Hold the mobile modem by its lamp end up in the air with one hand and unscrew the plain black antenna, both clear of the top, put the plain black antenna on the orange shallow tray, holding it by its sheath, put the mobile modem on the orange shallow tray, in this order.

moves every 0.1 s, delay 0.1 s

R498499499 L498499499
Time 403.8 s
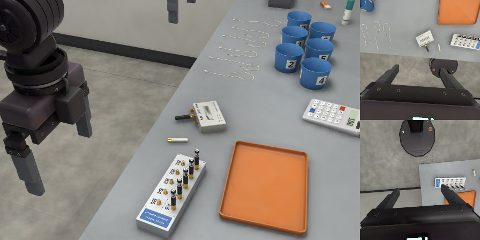C539 R462600350500600500534500594110e426513287 L505594465500600500466500406110e434509485

L498499500
L498499501
L498500503499499499500
L497502506498499499500
L496503509498499499500
R499500500 L496504511498499499500
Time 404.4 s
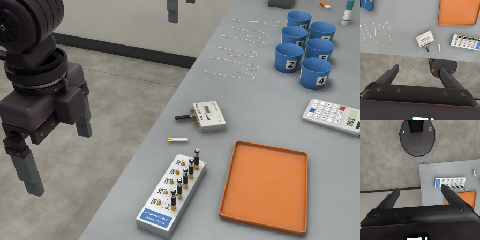C539 R462600350500600500534500594110e426513287 L505595466500600498466498406110e433510487

L496506511497499499500e496512509
L495509511496499499500e496517512
L494511511495500499500e495518512
L494514510495500499500e495519511
L494517507495501499500e497523511
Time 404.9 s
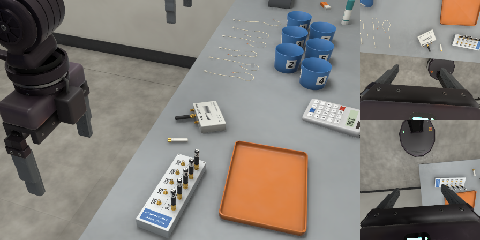C539 R462600350500600500534500594110e426513287 L503600473502600491468492406110e429517492

R498499499 L494519504495502499500e498523510
L495521501494503500500e500526510
L496524497494504500500e503529509
L498525492494506500500e505529507
L499525487494507500500e508531505
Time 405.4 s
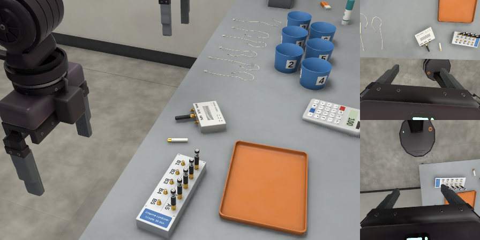C539 R462600350500600500534500594110e426513287 L501611475502598480463482409110e427530498

L500525483495509500500e511530503
L501524479495511499500e513528501
L503522476496511499500e517527498
L506520474497513499500e521523495
L507517473498514499500e523519493
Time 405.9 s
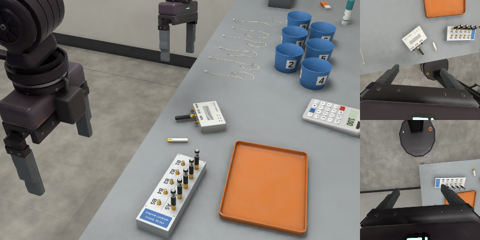C539 R462600350500600500534500594110e426513287 L503625465498595470447473419110e433545499

L507514473499515498500e522518491
Re501500502 L508510474500516497500e524513489
L510507476502516497500e525508488
L514503476503518496500e529504485
L515500478504518496500e529499484
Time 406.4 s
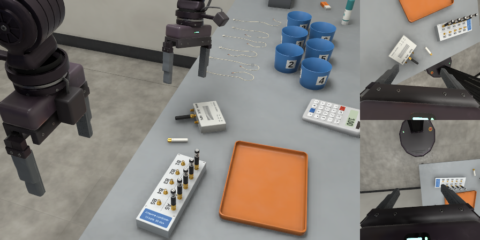C539 R462600350500600500534500594110e426513287 L507633451492595470426474437110e444552495

L513498484505515496500e524495486
L513495489506514495500e520493487
L513492492507513495500e519493486
L512491495507512496500e518492486
L512490497507511496500e515488487
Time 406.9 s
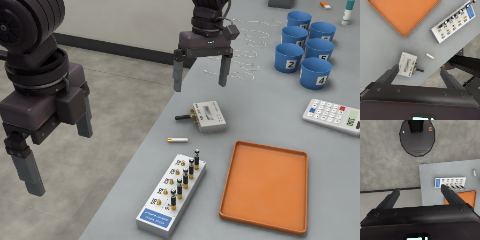C539 R462600350500600500534500594110e426513287 L516632443492598482409486461110e456550487

L512489499506509496500e513489488
L511488500506508496500e511490489
L509490501506507497500e509489491
L508490502505506497500e508490491
L506491502504504498500e506492493
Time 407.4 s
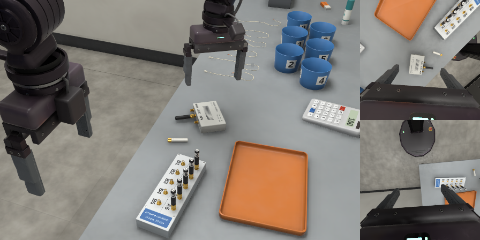C539 R462600350500600500534500594110e426513287 L523627443497600495403496477110e462544482

L504493502503503498500e505494494
L502496501
hold
L498498499501500500500
L498498499
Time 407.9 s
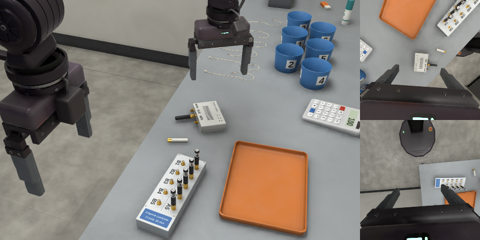C539 R462600350500600500534500594110e426513287 L526624444500600499402500481110e463541480

hold
hold
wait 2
L497498499
hold
hold
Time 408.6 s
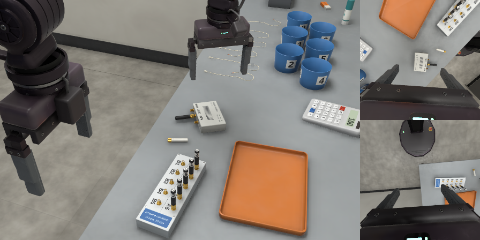C539 R462600350500600500534500594110e426513287 L525624444500600500402500481110e463541480

R499500500500501500460 L498499500500500500482
R502501501502507499460e499499500 L498501500
R505503502504515498460e496496499 L499503500e502497497
R510505504508528497500e495498495 L499505499e503496497
R516507507512539497500e499510488 L498507498e503498497
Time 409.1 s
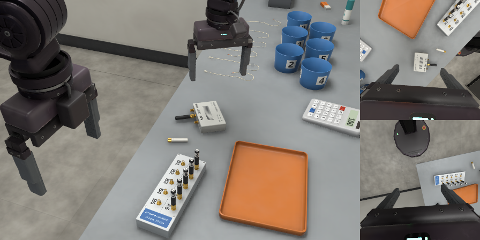C539 R465601351502600504550496586104e425512287 L525625444500600500402500481102e463541480

R519509508514545499460 L498512499
R520510508516547501460 L499515499
R520509509517547503460 L499519500
R520509509518547505460 L498521500
R520509509520546507470 L498522500
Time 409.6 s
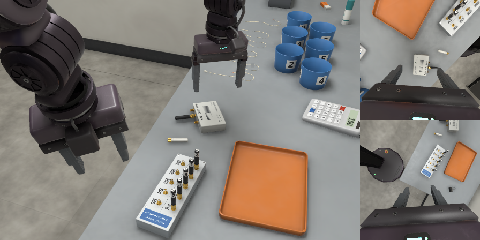C539 R476606356513596526598483513049e425523278 L525634444499600500402499481092e464542479

R519508509521545509500 L498521500
R519508508522544511500 L498519499
R520508508523543513500e498532491 L499516499
R520508508524542516500 L499513500
R520508509525541517500 L498509500
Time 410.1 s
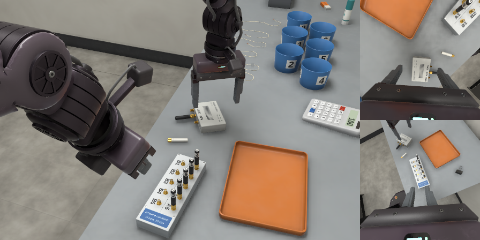C539 R488611361525584547572516433026e424541270 L525645444500600500402500481092e466546477

R519508509526539519500 L498506500
R519507508527536521500 L499503499
R520507507528535522500
R519507507528534524500
R519507508529532526500
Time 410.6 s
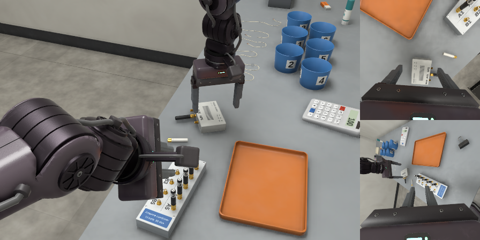C539 R500616366535567565497570429026e422562268 L525648444500600500402500481092e466547477

R519507509531529527500
R519507508531527528500
R519507507531525529500e496532514
R518506506531523529500e497529516
R516505506529519528500
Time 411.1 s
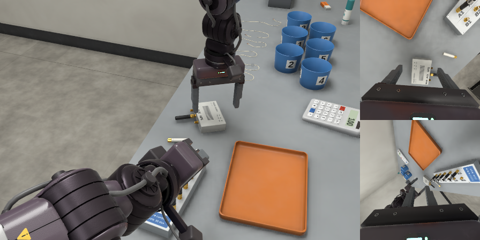C539 R512621370543546578432573495026e419581273 L525648444500600500402500481092e466547477

R511504505522513521500
R506502503514508513500
R503500501507504506500
R500499499
hold
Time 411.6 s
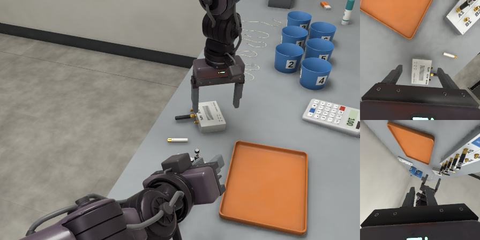C539 R517623373546534582416547527026e418591280 L525648444500600500402500481092e466547477

hold
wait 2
R498498500
R497498499
hold
hold
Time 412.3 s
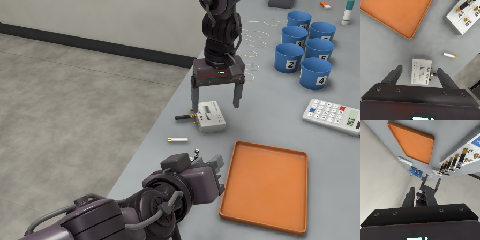C539 R517622372546534582416547527026e417591280 L525648444500600500402500481092e466547477

hold
L498504499500500500496
L497510499
L496519499
L495526499500500499500
L496525499
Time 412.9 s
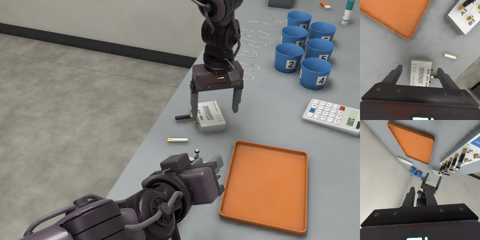C539 R517622372546534582416547527026e417591280 L525653444499600500402499481092e467549476

L497519499
L498512499
L498506499
L499501499
hold
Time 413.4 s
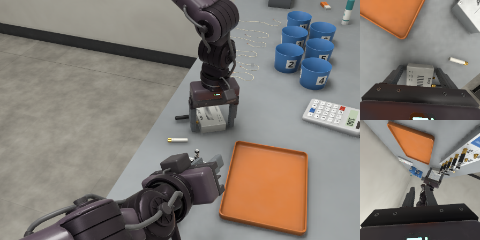C539 R517622372546534582416547527026e417591280 L524663443500600500402500481088e469552474

L498499500500500500460
L498499500500500500460
L499499499500500500460
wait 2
L498499500500500500460
L498499500500500500490
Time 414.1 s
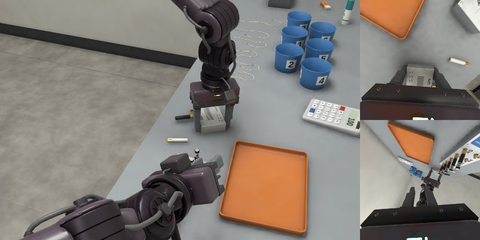C539 R517622372546534582416547527026e417591280 L524663443500600500402500481064e469553474

L498499500500500500490
L498499500500500500490
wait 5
R498499500503502506500 L499492500
R499499500507505513500 L499484499500499500500
R499499500513510522500 L501472495499498500500
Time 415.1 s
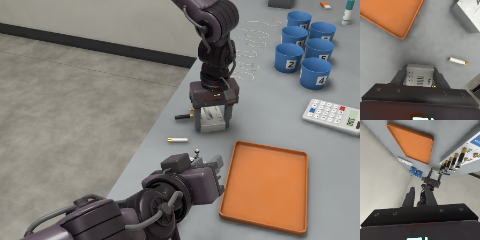C539 R517622372546534582415543529026e417591280 L524662444500600500402500482064e468552475

R498499500518513531500 L503464490498495501500
R498500500520515537500e500507508 L507470481497490502500e509491489
R499500500521516539500e500511513 L511482472496485504500e516495479
R500500501522516539500 L513488469495483505500
R500501501522516539500 L513490469495483505500
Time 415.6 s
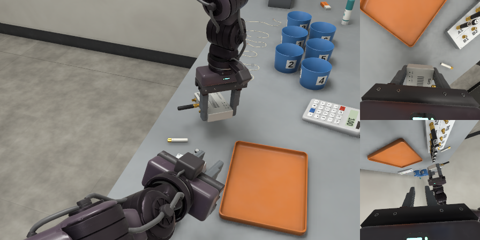C539 R517622373546534582419477555026e416597285 L527648436497600495406495467064e470548472

R499499501521516539500 L512490469495483505500
R498499501521516539500 L512490469495484505500
R498499501522517539500 L512490470496484505500
R499499501522517539500 L513490469496483506500
R500499501522516540500 L513490468496483506500
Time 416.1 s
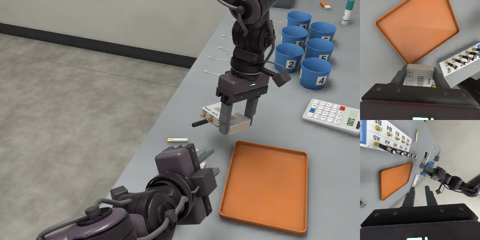C539 R517623374546534582482413546026e414605294 L535644419490598483423482439064e478550460

R500500501522516539500 L512491469497484506500
R499500501522516539500 L511490471497485507500e512504457
R499500502521516537500 L510490473497486507500e510499455
R504504511515512527500 L507492480498489505500e506499463
R510508521509506516500 L503494487499493503500e503501473
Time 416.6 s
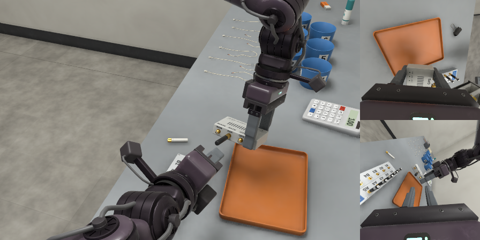C539 R518623375546534582558418501026e413610304 L543639402484595473448468421064e484551441

R510506520504503507500 L500497495499497501500e502503484
R505504513
R501501505
hold
hold
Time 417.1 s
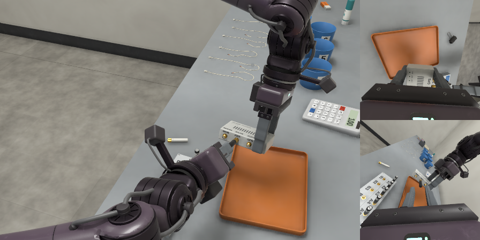C539 R522627383546534582569429491026e417608311 L545638399483594470454466418064e484551436

hold
hold
hold
L495499500
L494499500
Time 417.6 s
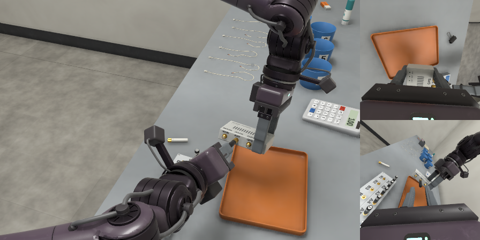C539 R522627383546534582569428491026e417608311 L545638399483594470454466418064e484551436

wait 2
L496498500
hold
R499500500500500500496
R500501503
R502502507
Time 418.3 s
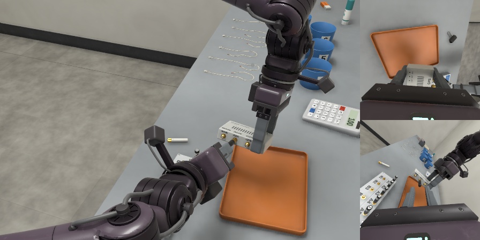C539 R522627383546534582569428491026e417608311 L545638399483594470454466418064e484551437

R505504511
R507506514
R506506514
R504504511
R502502507
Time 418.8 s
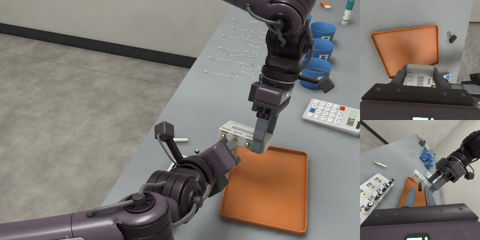C539 R526630389546534582569428491022e421606315 L545638399483594470454466418064e484551437

R501500503
R499499501
hold
hold
R498499499500500500478
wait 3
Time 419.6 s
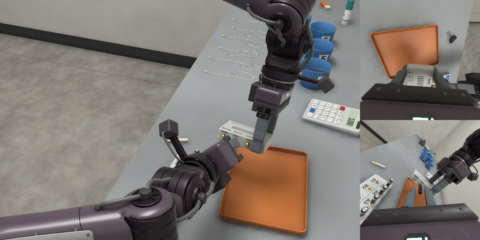C539 R527631391546534582569428491022e422605317 L545638399483594470454466418064e484551437

hold
hold
hold
hold
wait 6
R497499500493495488500
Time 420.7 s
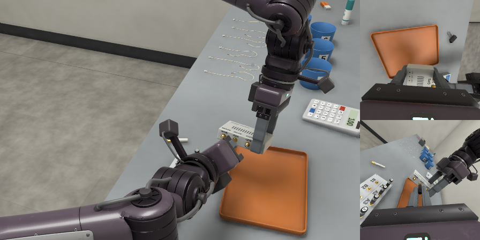C539 R527631391546534582569428491009e422605317 L545638399483594470454466418064e484551437

R497499500486489475500
R497499499481485466500e509489484 L496498499500499501500
R497499499477483460500
R497499499476482457500
R497499499475481456500
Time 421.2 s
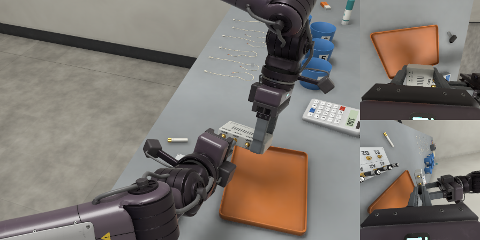C539 R527631391546534582517406529009e423602310 L544638399483594470454466418064e484551437

R497499500475481456500
R497499500475481456500
R497500499475481456500
R497500499475481456500e510482487
R497500499476482456500
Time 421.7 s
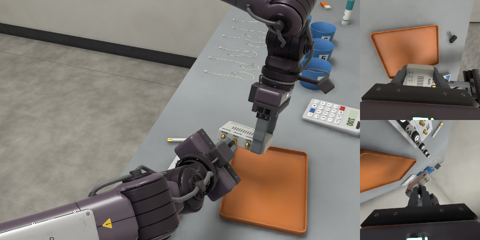C539 R527630391546534582434451557009e427596302 L545638399484594470454466418064e484551437

R497500499475482456500 L496497500
R497500499475482456500
R497500499475481456500
R497500499475481457500e510479496
R497500499475482457500
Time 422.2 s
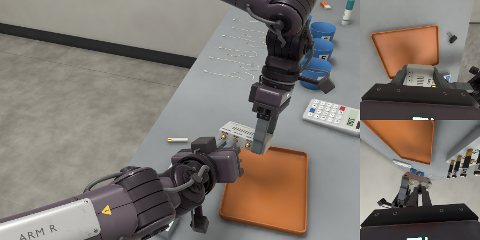C539 R527630391546534582415544530009e431588296 L545638399484594470454466418064e484551437

R497500499475482456500
R497500499475481456500
R498500499476481457500e510480504
R498500499476482457500
R497500499475482456500
